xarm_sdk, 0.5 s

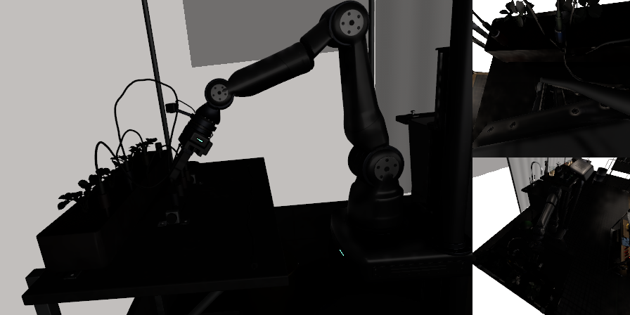R 583 100 109, 59 20 -78, 32 -95 0, 11. Base. Camera 379 865 348, 6 -96 -27, -99 -3 -11
arm.set_servo_cartesian([583.1, 99.7, 109.3, -179.9, -38.6, 18.5])
arm.set_gripper_position(83)
base.move(0.0, 0.0, 0.0)

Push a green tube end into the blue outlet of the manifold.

arm.set_servo_cartesian([581.1, 102.1, 93.8, -179.9, -38.6, 18.5])
arm.set_gripper_position(0)
